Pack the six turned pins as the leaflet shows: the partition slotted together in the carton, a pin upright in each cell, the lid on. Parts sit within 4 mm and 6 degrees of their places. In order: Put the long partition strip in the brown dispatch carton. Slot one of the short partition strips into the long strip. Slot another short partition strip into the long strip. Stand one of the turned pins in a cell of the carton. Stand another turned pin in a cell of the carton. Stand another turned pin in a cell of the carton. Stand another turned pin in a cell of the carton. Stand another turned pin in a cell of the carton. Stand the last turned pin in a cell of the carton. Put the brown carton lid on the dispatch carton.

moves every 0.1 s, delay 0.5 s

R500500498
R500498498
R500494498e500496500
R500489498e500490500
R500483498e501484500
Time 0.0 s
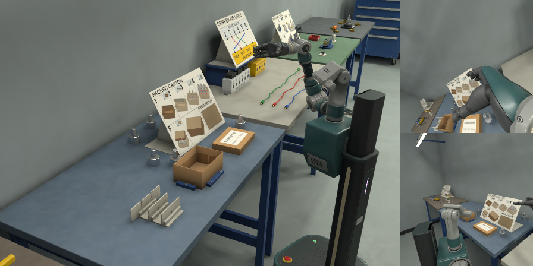C525 R585624756441507419419499559096t515488623i521606624m504606625r487607622l472604602e663700782

R500479498e501480500
R500474498e500476500
R499472498e499474500
R499475498e499476499
R500477498e500478500
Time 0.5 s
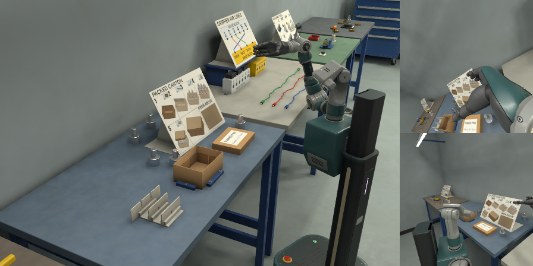C525 R585621756441507419419499559096t515488623i521606624m504606625r487607622l472604602e663695782

R500478499e501479500
R500477499e501478500
R500475498e500476500
R500476498e500477500
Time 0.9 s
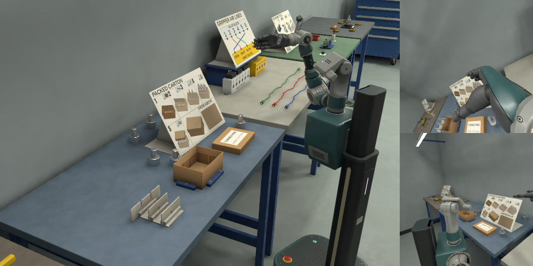C525 R585611755441507419419499559096t515488623i521606624m504606625r487607622l472604602e663685782

R500477498e500478500
R499477498e500479500
R500478498e500479500
R500479498e501481500
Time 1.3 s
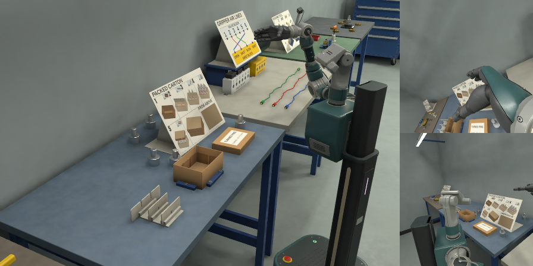C525 R585602756441507419419499559096t515488623i521606624m504606625r487607622l472604602e663676782

R500478498e501479500
R500476498e500477500
R499477498e500478500
R499478498e500479500
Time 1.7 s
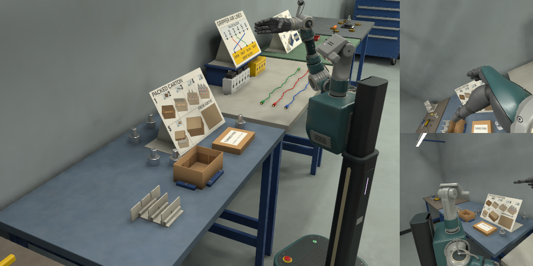C525 R585592756441507419419499559096t515488623i521606624m504606625r487607622l472604602e663666782

R500478498e500479500
R500478498e501480500
R500479498e501480500
R500482498e502483500
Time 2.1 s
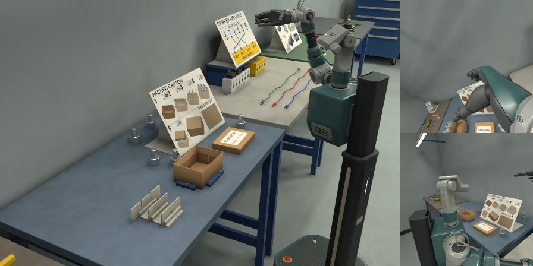C525 R585583756441507419419499559096t515488623i521606624m504606625r487607622l472604602e663657782

R500487498e501487500
R500492498e501494500
Re500498500
hold
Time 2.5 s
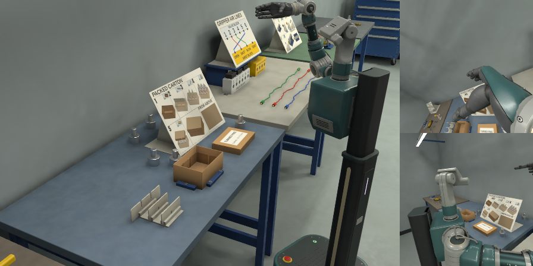C525 R585574756441507419419499559096t515488623i521606624m504606625r487607622l472604602e663649782

hold
hold
hold
hold
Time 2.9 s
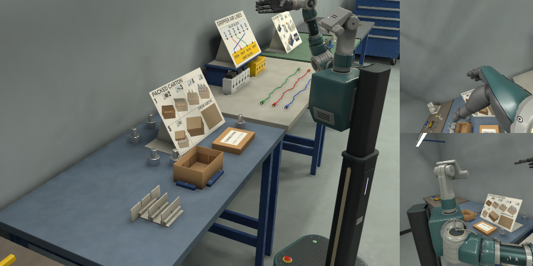C525 R585570756441507419419499559096t515488623i521606624m504606625r487607622l472604602e663645782

Ri501500500r500494501l500499500
Ri502500500m501500500r500467498l502482507
Rm502500500r502438474l505451500
Rm502500500r502445453l507438474
Ri501500500r503469452l505456455
Rl503484459
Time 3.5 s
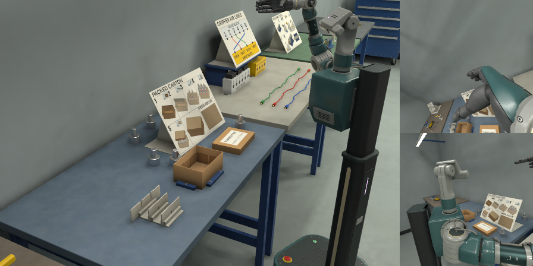C525 R585570756441507419419499559096t515488623i521606624m504606625r487607622l472604602e663645782

Rr500499491l500499480
Rr500500497
R499500497r501500498l501500498
R497501494501500499500r500500498l501501499
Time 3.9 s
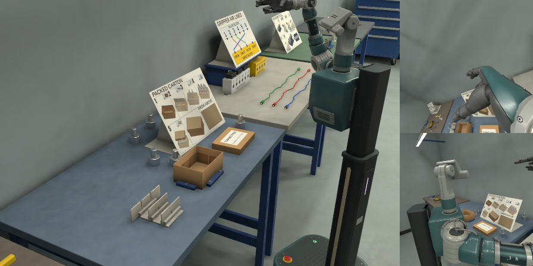C525 R585570756441507419419499559096t515488623i523606624m506606625r490542587l478544591e663645782

R492503488502500496500r500500498
R487505481504500493500e498488500
R482509474506500491500r500500498
R479514469508501489500r500501499e498477499
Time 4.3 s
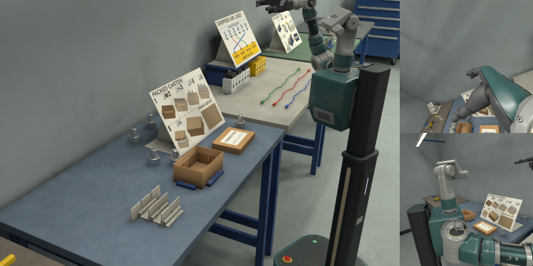C525 R585570756441507419419499559096t515488623i524605624m506606625r490539570l478538561e663645782

R476519465509502486500r500501499e496475498
R475523465510504484500e497470497
R474529465512505483500e496467495
R476534469514507482500e497463493
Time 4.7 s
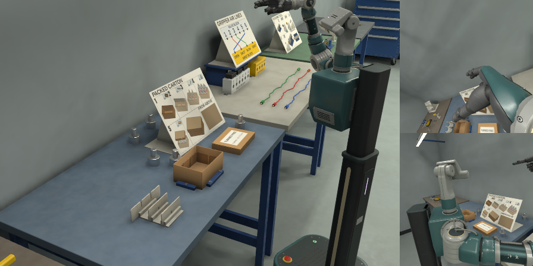C525 R581572751442514420419502559096t515488623i524605624m506606625r490539568l479539560e662641782

R478537474515510481500e498461491
R482540482516512482500e499460489
R485541490517514483500e500460487
R490539500517516484500e502460485
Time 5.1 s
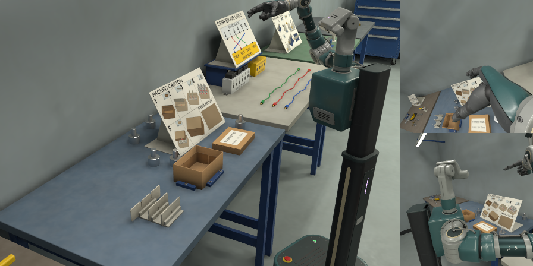C525 R571581738444535425423511562096t515488623i524605624m506606625r490540567l479539560e660628780

R494536508517518485500e503461484
R498532515517518487500e504465483
R502527519516517490500e505468483
R505521522515517492500e506471484
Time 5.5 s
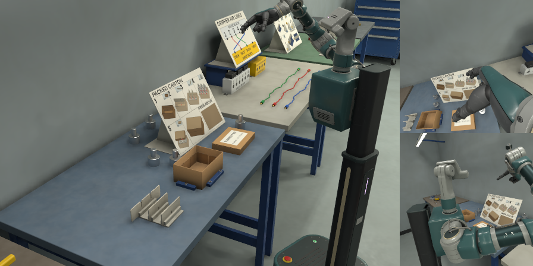C525 R562598730448563442436515575096t515488623i524605624m506606625r490540566l479539560e659613776

R507515523514516493500e506474485
R508511522512514494500e505479486
R508508519510511496500e505484489
R507505514507508497500e504488492
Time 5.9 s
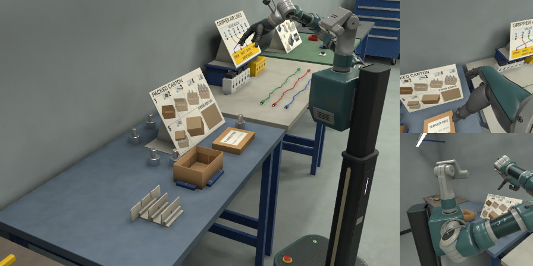C525 R560613736452583472458507591096t515488623i524605624m506606625r490540566l479539560e660598769

R505502508505506498500e502492494
R502501503e501497497
hold
hold
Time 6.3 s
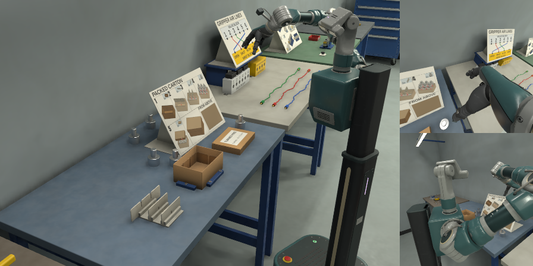C525 R563620746456590497479493597096t515488623i524605624m506606625r490540566l479539560e663589764

hold
hold
hold
R499499497
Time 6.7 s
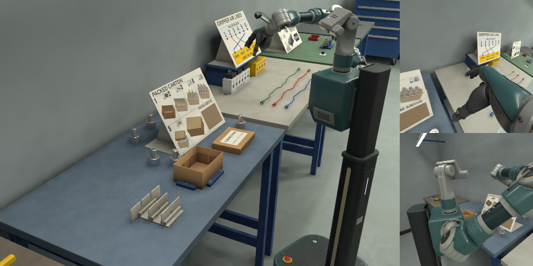C525 R565621750458591505485488598096t515488623i524605624m506606625r490540566l479539560e663587762

R499499496
hold
hold
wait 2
B500503505
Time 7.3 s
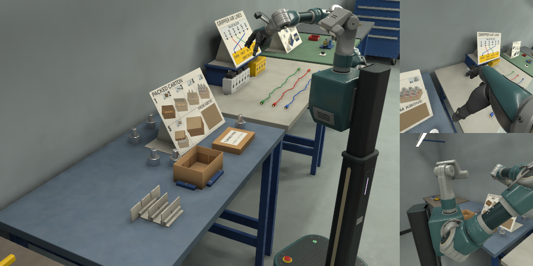C525 R565621750458591505485488598096t515488623i524605624m506606625r490540566l479539560e663587762

B499509515
B498517527
B497524538
B497530547
B496535556
B495540564
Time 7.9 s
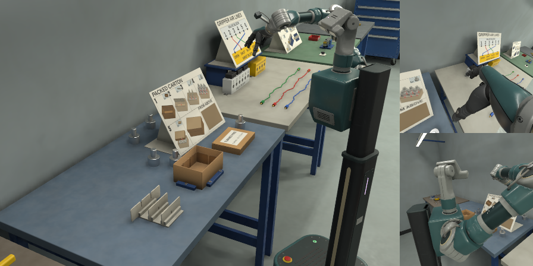C525 R564620749458591504484488598096t515488623i524605624m506606625r490540566l479539560e660587761

B493544572
B492548578
B492550582
B492552584
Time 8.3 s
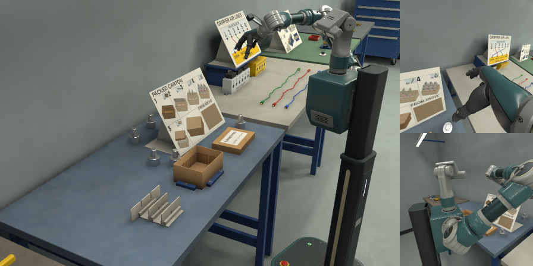C525 R547621731458591500473488596096t515488623i524605624m506606625r490540566l479539560e639587752

B492552585
B492552585
B492551584
B492550580
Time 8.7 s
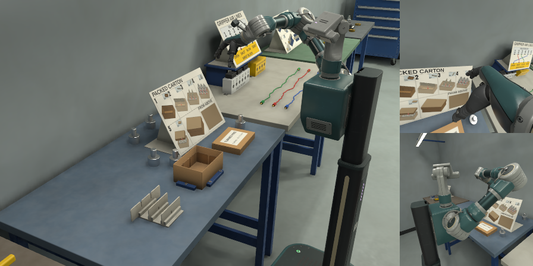C525 R523621694459591491454488588096t515488623i524605624m506606625r490540566l479539560e608586733

B493547575
B494543569
B495538562
B496532553
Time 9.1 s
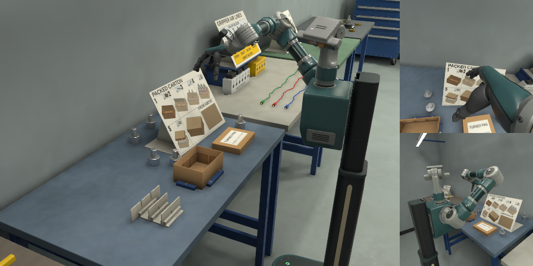C525 R505621646462591482435488575096t515488623i524605624m506606625r490540566l479539560e578587704

B497527544
B497520534
B498514523
B499507511
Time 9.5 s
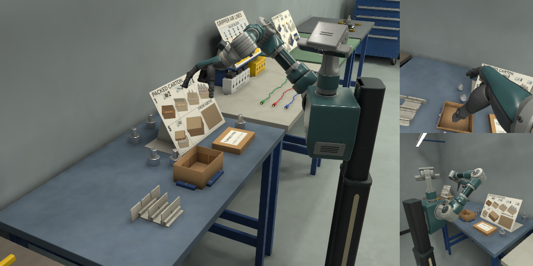C525 R499621600467591475421488560096t515488623i524605624m506606625r490540566l479539560e559587674

hold
hold
hold
hold
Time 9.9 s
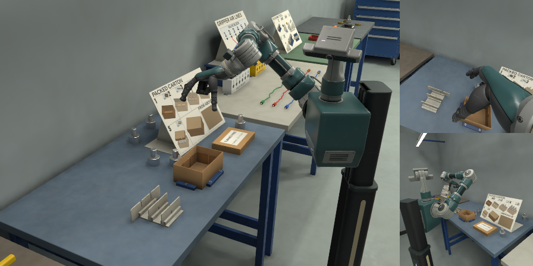C525 R500621575470591471414488550096t515488623i524605624m506606625r490540566l479539560e552587658

hold
R496504496t500501500i500497501m500499500
R490510495t500506501i500490501m500493500
R483516494t500512501i500486501m500488500
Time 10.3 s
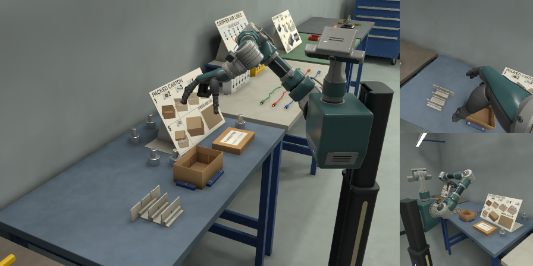C525 R500621573470591470414488549096t515488623i524605624m506606625r490540566l479539560e552587657

R480520492t500514501i500488500m500488500
R477523491t500512500i500490500m500488500
R476525490t500512500i500489500m500488500
R476526491t500513500i500489500m500488500
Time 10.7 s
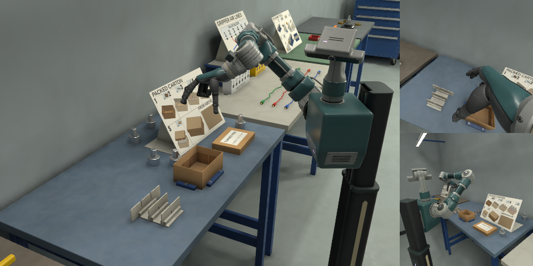C525 R499622573470591470414488549096t515488623i524604625m506606625r490540566l479539560e550588657

R476527491t500513500i500489500m500488500
R476527491t500511500i500488500m500488500
R477528491t500509500i500488500m500488500
R478528491t500509500i500489500m500488500
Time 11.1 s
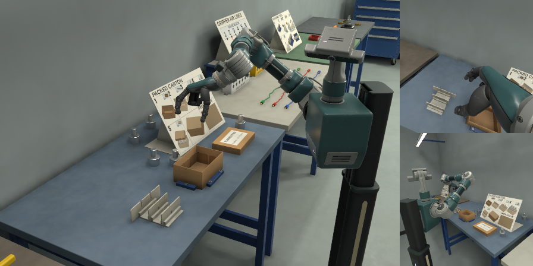C525 R490630570471591470414488549070t515504624i524587626m506590625r490540566l479539560e545593653

R478528492t500510500i500494500m500495500
R478529492t500503500i500496500m500495500
R479529492t500504500m500497500
R480530492t500502499i500497499m500498499r500500499l500500499
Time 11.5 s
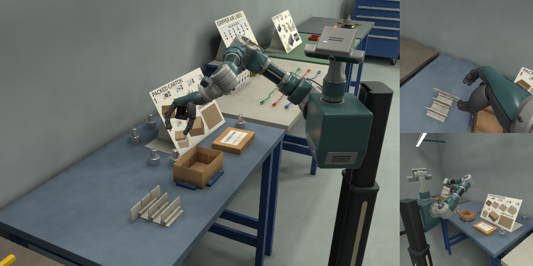C525 R479641567471591470413488549040t515519624i524572626m506575625r490540566l479539560e540599649

R481530492t501509498i499495499m500496499r500500498l500500498
R482532493t500501500i500499500m500499500r500500499l500500499
R482532494t500504499i500499499m500497499r500500499
R484533494500500501500t499497501i501503500m500501500r500500501l500500501
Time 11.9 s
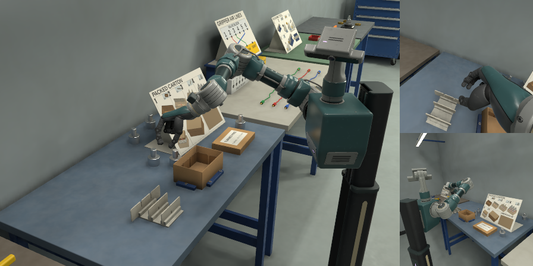C525 R470653564471591470413489549023t515527625i524564626m506566626r490540566l479539560e535606644

R485533494
R488534494
R490534495e495519487
R493532497
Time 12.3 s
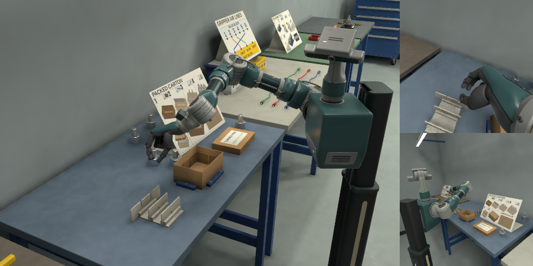C525 R462666561471591470413489549015t516532624i523561625m506563625r490540565l479539559e531614639

R496527498
R498521499
R500516499
R501511499
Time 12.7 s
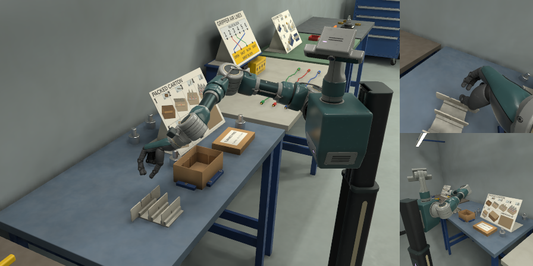C525 R455679559471591470414488549018t515530624i524563625m506563625r490540566l479539560e528623635

R501508499
R501505500
hold
hold
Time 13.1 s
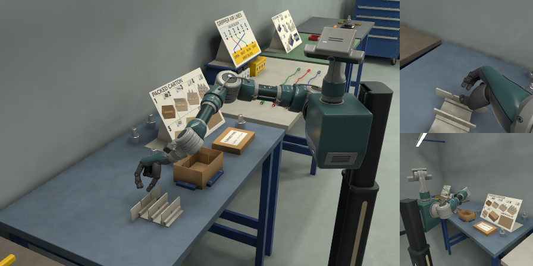C525 R453690559471591470414488549018t515530624i524563625m506563625r490540566l479539560e527628633

hold
hold
hold
R501500501
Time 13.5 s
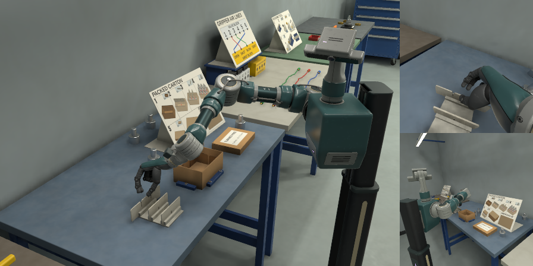C525 R453693559470591470414488549018t515530624i524563625m506563625r490540566l479539560e527629633

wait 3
R502504498501500500500t500503500i500498500m500498500
R503508498501500501500t500503499i499500500m501500500
R504511497t501508498i499497499m500498499r500500498l500500498
R504512498t500504500i500496500m500497500r500501500l500499500
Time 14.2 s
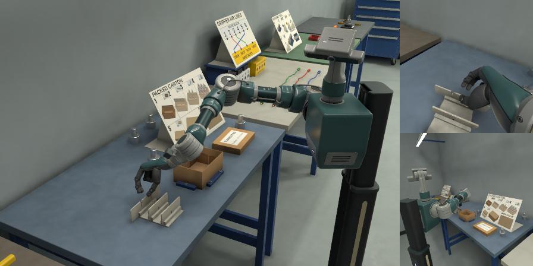C525 R453693559470591470414488549018t515530624i524563625m506563625r490540566l479539560e527629633

R502511499t500502501i500497501r500500501
R501510500i500498501m500497501r500500501
R501506500t500503500i500496500m500496500l501500500
Rt500504500i500494500m500496500
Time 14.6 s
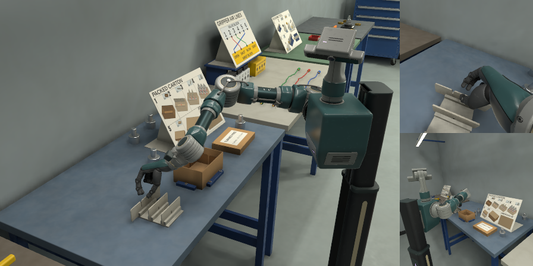C525 R454696559470591470414487549014t515534623i523562625m507562624r490540566l479539559e527630632

Rt500504500m500495500
Rt500504500i500494500m500496500
Rt500499500i500499499m500496500
R501493499t500504499i499497499m500499500
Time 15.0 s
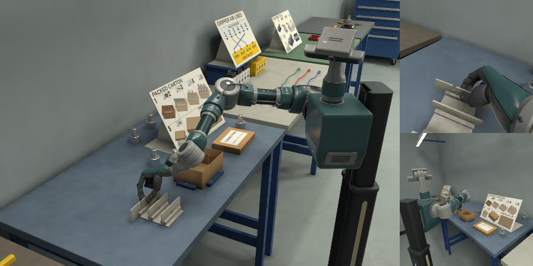C525 R454700559470591470414487549007t515536624i524558626m506558625r490540566l479538560e527633632

R501482499t501510497i499495498m500498499r500500498l500501499
R506470506t501516494i498493497m500496497r500500497l500500497
R515463517501500500500t501515494i498492497m499495497r500500497l501500497
R525464529t501515494i498492497m499493496r500500497l501500497
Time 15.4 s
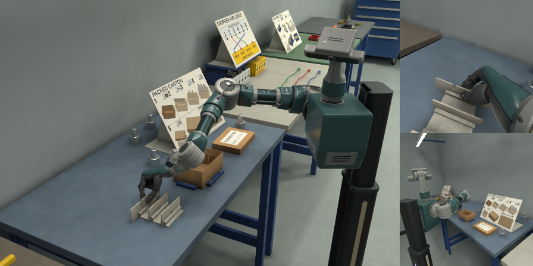C525 R454700559470591470414487549001t515538625i524553626m506554625r490540566l479539559e527633632

R532470538502500499500t502514495r500500497l501501497
R535476543r500500497
R536480544502500498500m500493497r500500497l500500498
R537484544r500501497l500500498
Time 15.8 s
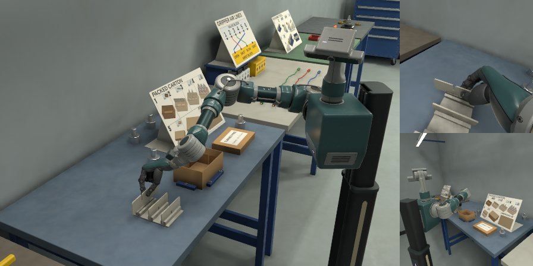C525 R456690561470591471414487549000t515540624i524553626m506554625r490540563l479539557e528626636

R538487544502500498500
R539489545e525487547
R539491546502500498500r499501498l500501499
R539493546
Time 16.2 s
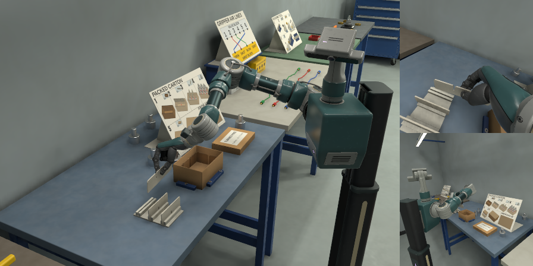C525 R470679578470591473414486549000t515540624i524553626m506554625r490540560l479540554e534616655

R539496545502500498500
R535500540
R528505532t502515495r500502499l500501499
R518509521
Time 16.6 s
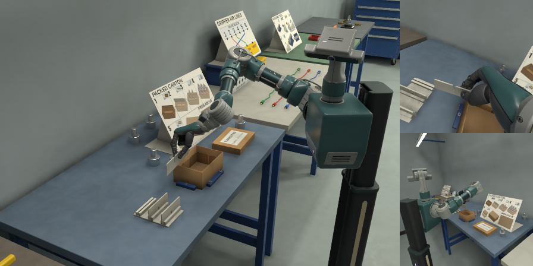C525 R485674596471592474414486548000t515540624i524553626m507553625r490541558l479540552e544611673

R509508509
R503507501
R501504498
hold
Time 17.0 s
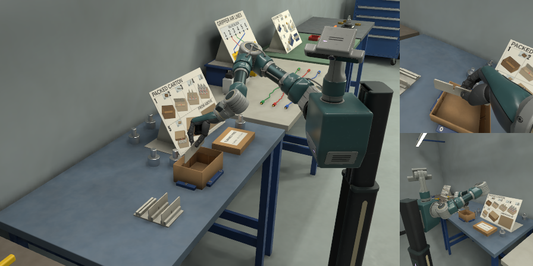C525 R499674613472593476413487548000t515540624i524553626m507553625r490542556l478541551e557612690

hold
R501502500501502499500
R500504500501503498500
R499505499501504497500e495497493
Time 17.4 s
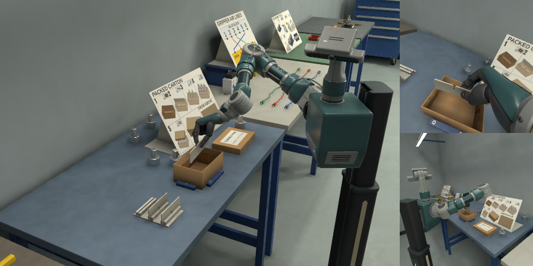C525 R501677615473593476413487548000t515540624i524553626m507554625r490543556l478542551e558614692

R499505500501504498500e496497494
R500509500501503499500
R500513499
R500511498
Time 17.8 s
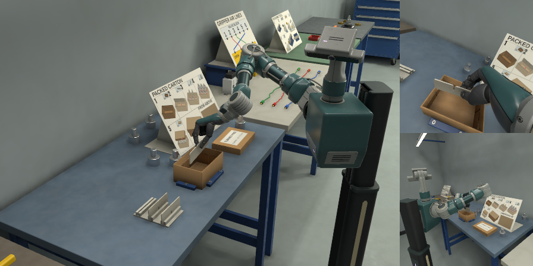C525 R501678616473594477414488550000t515540624i524553626m507554625r490543556l478542551e558614691

R500506497499500501500
R501508498496500502500
R503513501494500503500
R503511502
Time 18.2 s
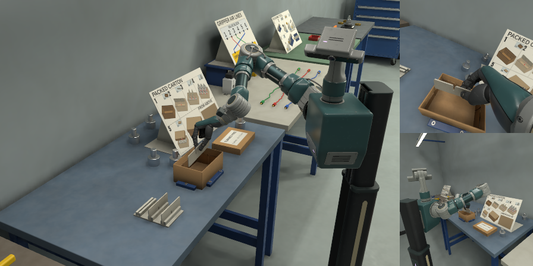C525 R500682616475594479416489553000t515540624i524553626m507554625r490543556l478542551e555615689

R502505501498500501500
hold
hold
hold
